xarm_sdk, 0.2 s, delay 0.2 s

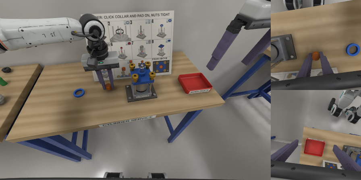R 455 -313 197, 0 0 -100, -21 98 0, 128. L 496 133 31, 0 0 -100, -19 98 0, 27. Base. Head 0 50. Camera 147 1 423, 64 1 -77, 1 -100 0
right.set_servo_cartesian([455.1, -312.7, 196.6, 179.8, -0.2, -168.0])
right.set_gripper_position(850)
left.set_servo_cartesian([496.3, 132.6, 30.6, 179.9, -0.1, -169.0])
left.set_gripper_position(179)
base.move(0.0, 0.0, 0.0)
head.move(0.5, 50.3)

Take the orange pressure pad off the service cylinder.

right.set_servo_cartesian([455.0, -312.6, 196.6, 179.8, -0.2, -168.0])
left.set_servo_cartesian([496.2, 133.9, 13.8, 180.0, 0.0, -168.9])
left.set_gripper_position(279)
base.move(-0.1, 0.0, 0.0)
